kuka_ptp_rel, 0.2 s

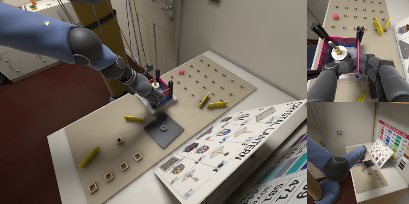R joints 69 70 -95 108 -40 1 143, 688 -355 977, 24 48 -84, 93 -36 6, 0, tips 0 -10 176, 15 10 177, -15 10 178. Torso joints 928. Base. Camera 952 -676 1472, -41 45 -79, 80 60 -7

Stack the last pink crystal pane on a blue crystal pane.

PTP_REL {A1 -0.20, A2 -0.17, A3 -0.02, A4 -0.19, A5 0.18, A6 -0.06, A7 -0.09}
